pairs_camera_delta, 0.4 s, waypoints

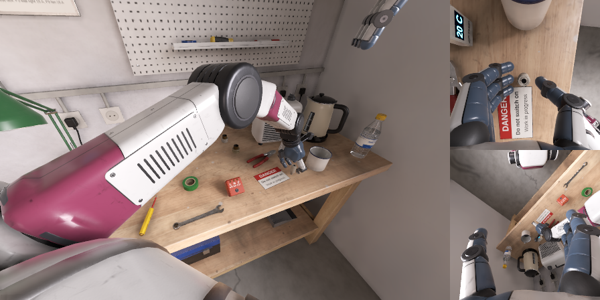R 250 -133 183, 0 80 60, -91 -25 33, 126, tips 0 -75 145, 23 74 147, 0 74 147, -23 74 147. L 287 68 664, 35 66 66, 35 56 -75, 35, tips 0 26 144, 23 -27 146, 0 -27 146, -23 -27 146. Camera 1382, 0 -80 -60

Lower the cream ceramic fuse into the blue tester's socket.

R: position x=+0 y=+0 z=+0 | L: position x=+0 y=+2 z=+2 grip=+1 thumb thumb_x=+0 thumb_y=-3 thumb_z=+1 index index_x=+0 index_y=+4 index_z=+1 middle middle_x=+0 middle_y=+4 middle_z=+1 ring ring_x=+0 ring_y=+4 ring_z=+1
